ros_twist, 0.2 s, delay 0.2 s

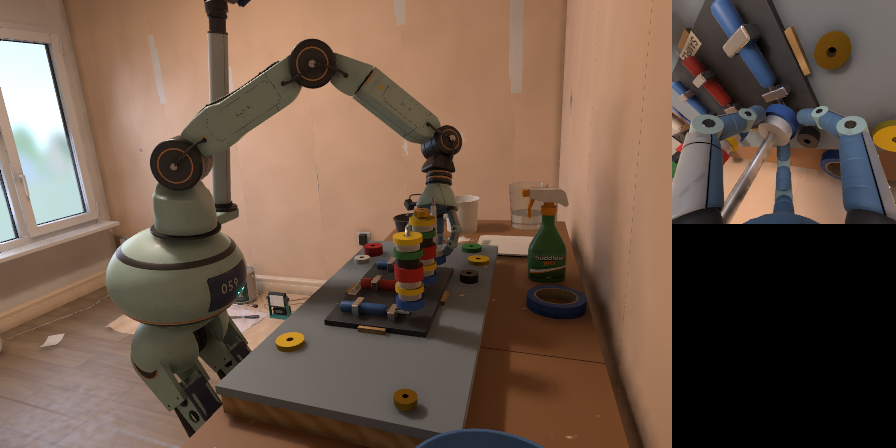R 529 134 872, 0 -45 -89, 86 45 -23, 45, tips 0 -32 146, 22 13 144, -29 16 146. Base. Camera 713 -818 1196, -39 88 -25, 92 38 -8

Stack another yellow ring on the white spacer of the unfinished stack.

twist: {linear: {x: 0.002, y: 0.052, z: 0.032}, angular: {x: 0.20, y: -0.02, z: 0.00}}
gripper: {position: 0.065}
thumb: {thumb_x: 0.000, thumb_y: -0.013, thumb_z: -0.002}
index: {index_x: 0.016, index_y: 0.009, index_z: 0.001}
middle: {middle_x: -0.007, middle_y: 0.006, middle_z: -0.001}
cmd_vel: {linear: {x: 0.000, y: 0.000}, angular: {z: 0.00}}
